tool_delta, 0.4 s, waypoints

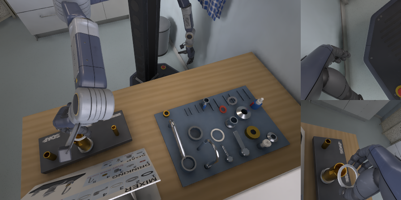R -227 512 183, 1 100 0, -96 1 26, 51, tips 16 13 125, 21 79 126, 4 80 126, -12 73 122, -27 76 109. L 274 1070 1027, -37 87 32, -66 -49 57, 96, tips 15 12 123, 21 -106 124, 4 -106 125, -13 -107 122, -28 -104 102. Base. Camera 1505, 0 86 50, 100 0 0

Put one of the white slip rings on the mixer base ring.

R508527525499501516485t500504499i500499500m500498500r500500500l500500500 L500500500500500500500 B500500500
